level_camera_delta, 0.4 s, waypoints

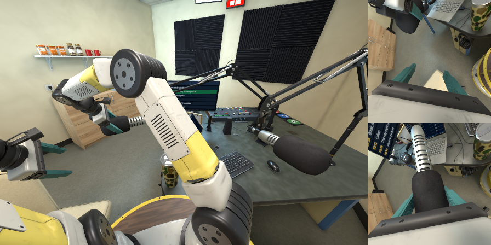R -366 329 592, 23 82 53, 47 39 -80, 81. L -451 345 338, -1 77 64, 53 55 -65, 84. Camera 661, 0 46 89, 100 0 0

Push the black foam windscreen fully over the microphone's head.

R530501517500501500502 L500500500
